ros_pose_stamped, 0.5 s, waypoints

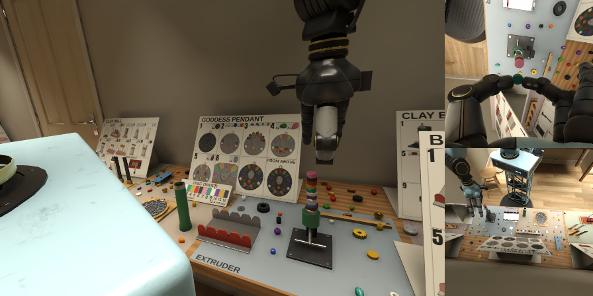R 536 23 1003, 4 2 -100, 87 48 4, 12, tips 0 -21 158, 30 111 168, 0 15 160, -30 111 167. Camera 153 -163 1141, 59 77 -26, 78 -62 -8
pose: {position: {x: 0.5362, y: 0.0234, z: 1.0033}, orientation: {x: 0.508, y: 0.861, z: 0.018, w: 0.011}}
gripper: {position: 0.0121}
thumb: {thumb_x: 0.0000, thumb_y: -0.0207, thumb_z: 0.1577}
index: {index_x: 0.0303, index_y: 0.1109, index_z: 0.1677}
middle: {middle_x: 0.0000, middle_y: 0.0147, middle_z: 0.1600}
ring: {ring_x: -0.0303, ring_y: 0.1113, ring_z: 0.1673}

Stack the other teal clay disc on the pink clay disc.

pose: {position: {x: 0.5308, y: 0.0388, z: 0.9957}, orientation: {x: 0.538, y: 0.843, z: 0.018, w: 0.012}}
gripper: {position: 0.0000}
thumb: {thumb_x: 0.0000, thumb_y: -0.0187, thumb_z: 0.1568}
index: {index_x: 0.0303, index_y: 0.1108, index_z: 0.1678}
middle: {middle_x: 0.0000, middle_y: 0.0120, middle_z: 0.1588}
ring: {ring_x: -0.0303, ring_y: 0.1110, ring_z: 0.1675}
